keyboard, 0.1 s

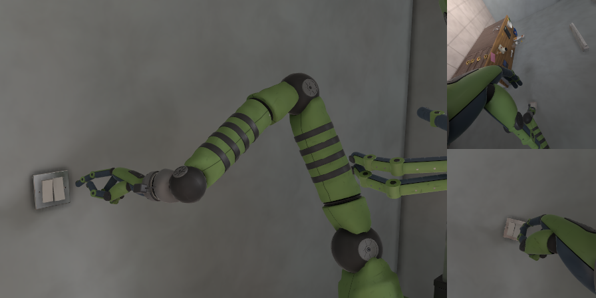R -294 312 998, -70 69 18, -49 -65 58, 0, tips 35 91 108, 29 121 143, 5 30 67. L 217 85 565, -60 -11 80, 76 -39 52, 118, tips 15 27 141, 23 -110 144, 6 -110 144. Camera 1573, 0 17 99, 100 1 0

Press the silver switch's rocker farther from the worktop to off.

R> d14 s4
